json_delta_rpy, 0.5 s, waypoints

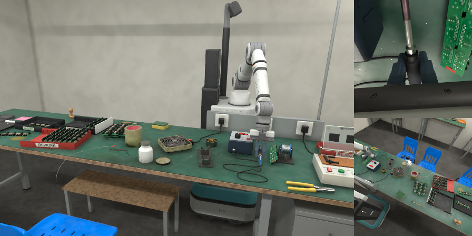R 191 -639 32, 0 -22 -98, 100 -3 1, 19. Base. Camera 101 -1837 569, -25 92 -30, 96 27 0

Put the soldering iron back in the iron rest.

{"arm": {"position": {"x": -2.7, "y": -12.0, "z": 41.6}, "rotation": {"roll": 0.2, "pitch": 0.7, "yaw": 0.0}, "grip": 0.00}}
